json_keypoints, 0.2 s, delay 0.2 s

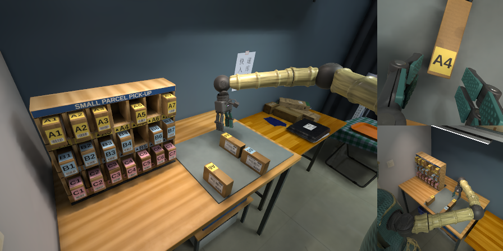R 750 -387 135, -25 6 -96, 25 97 0, 59. Base. Camera 393 433 649, 51 -69 -51, -79 -61 4
{"arm": {"points": [780.9, -394.7, 251.3, 740.5, -425.4, 135.5, 760.2, -348.5, 135.4]}, "base": [0.0, 0.0, 0.000]}

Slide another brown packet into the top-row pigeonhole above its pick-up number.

{"arm": {"points": [780.7, -395.2, 204.7, 740.3, -425.9, 89.0, 760.0, -349.1, 88.9]}, "base": [-0.1, 0.0, 0.000]}
